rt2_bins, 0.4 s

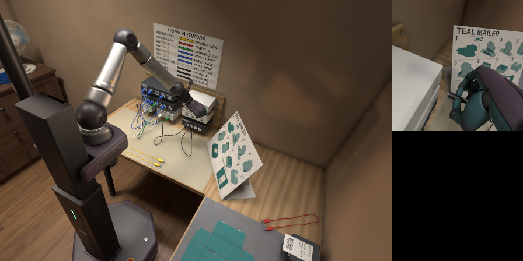R 599 -247 209, 37 0 -93, 0 -100 0, 0, tips 18 35 106, 19 55 109, 6 45 63, -10 43 56, -22 42 51. Base. Camera -411 -650 997, 71 29 -64, 45 -89 9

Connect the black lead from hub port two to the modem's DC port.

0 129 128 128 128 128 128 255 128 128 128 128 128 128 128 128 128 128 128 128 128 128 128 128 128 128
